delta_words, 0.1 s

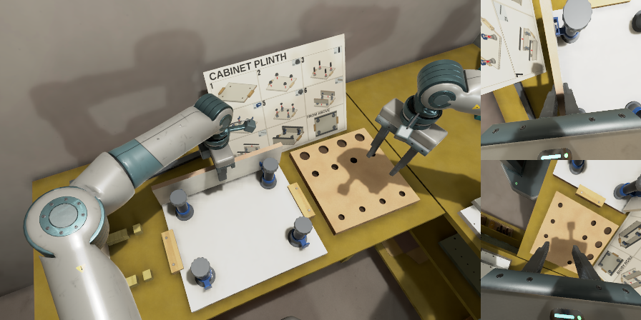R 360 638 403, 0 100 0, -63 0 78, 60. L -65 736 426, 0 100 0, 37 0 -93, 14. Base. Camera 817, -1 84 54, 100 1 0

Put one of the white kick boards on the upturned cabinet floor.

R right 0 L down 18 near 1 tipaway 0 close 14
